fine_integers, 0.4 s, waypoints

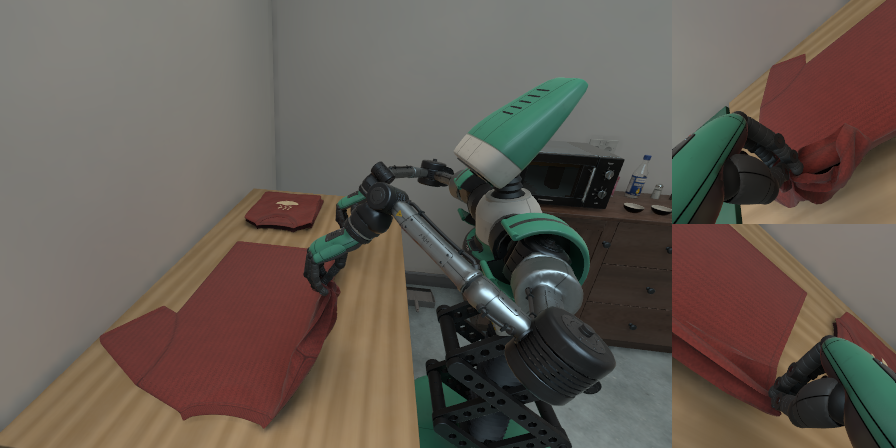R 493 -210 911, -1 0 -100, 100 0 -1, 0, tips 16 45 124, 22 52 126, 6 50 125, -13 47 122, -28 49 109. L 487 283 1018, -1 0 -100, -100 -1 1, 0, tips 15 -55 118, 27 -49 124, 4 -58 126, -13 -48 122, -28 -51 109. Base. Camera 410 891 1434, 10 -90 -42, -99 -13 4
49268,-20962,91060,-22209,-22195,132,0,1565,4543,12378,2225,5230,12629,592,5023,12542,-1251,4736,12187,-2775,4907,10949,48743,28310,101807,22233,-22020,-137,0,1524,-5549,11841,2733,-4940,12404,371,-5784,12601,-1264,-4848,12181,-2800,-5065,10945,0,0,0

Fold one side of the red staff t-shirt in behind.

49398,-21022,90972,-22203,-22192,147,0,2025,8077,10262,1858,2862,11492,467,3963,11894,-1252,4739,12191,-2775,4985,10949,48998,28349,101882,22225,-22005,-175,0,1903,-7402,10589,1916,-3608,11719,462,-4423,11949,-1264,-4841,12180,-2794,-5061,10945,-40,-1,1
